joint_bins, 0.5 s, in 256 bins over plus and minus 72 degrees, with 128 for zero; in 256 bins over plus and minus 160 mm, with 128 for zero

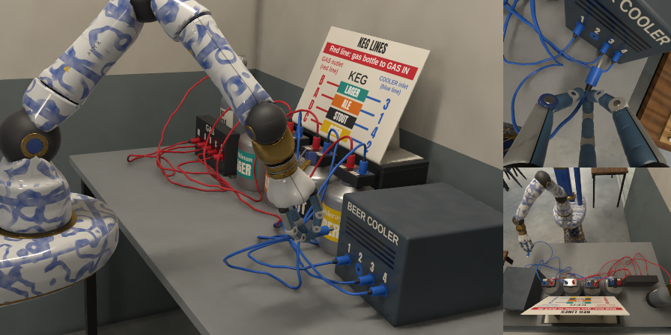R joints 0 35 -42 110 66 39 7, 528 -244 944, 42 -1 -91, -3 -100 0, 3, tips 0 -14 148, 5 5 148, -6 5 147. Torso joints 544. Base. Camera -122 -1206 1478, 45 83 -33, 89 -46 6

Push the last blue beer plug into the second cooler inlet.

128 128 128 128 128 128 128 0 128 128 128 128 128 128 128 128 128 128 128 128 128
